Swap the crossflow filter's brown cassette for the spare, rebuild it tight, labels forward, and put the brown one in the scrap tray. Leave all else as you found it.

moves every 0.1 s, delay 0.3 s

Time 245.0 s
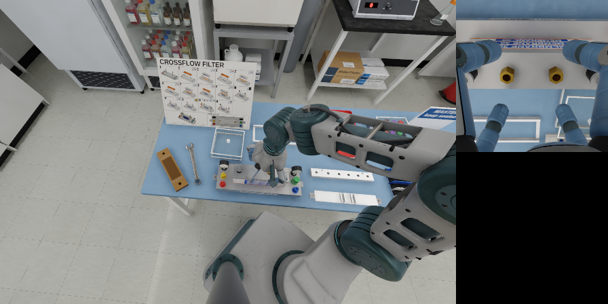C563 R531651306499600500432499574092t500445658i556500657m500556657r445500657e571548259 E543562

R509499500500450500500t500512500i488500500m500488500r512500500
R509500500500450500500t500512500i488500500m500488500r512500500
R509501499500451499500t500505500i489500500m500489500r511500500
R508500499500454499500t500505500i495500500m500495500r505500500
R506500500500463500500t500504500i495500500m500495500r504500500
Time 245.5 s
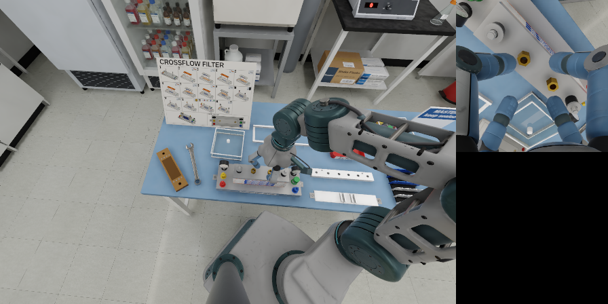C563 R536646306499600500400499498054t500465658i537500657m500537658r463500658e575547255 E543562

R505500500500474500500t500509497i489500496m500489496r511500496
R503500500500487500500t500502500i498500500m500498500r502500500
hold
hold
R499500500500500500500
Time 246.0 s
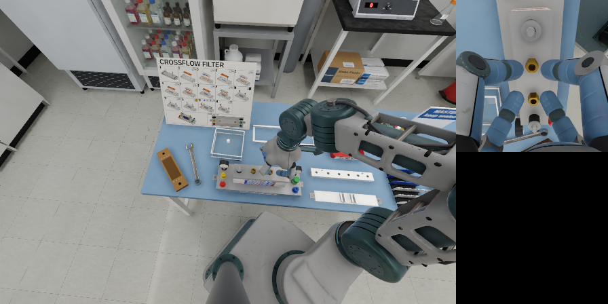C563 R539646305500600499423499436031t500475656i525500656m500525656r475500656e577547254 E543562

Rt500499500
hold
hold
R500509499501502500500
R500518499501503500500
R501521500500503500500
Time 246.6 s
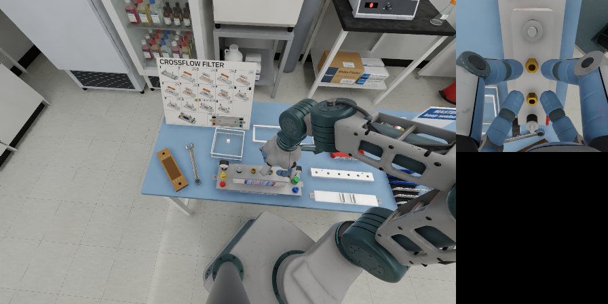C563 R539646305500600499424499435036t500473658i527500657m500527657r473500657e577547254 E543562

R501519500500502500500
R501516500
R500513500
R500507500
hold
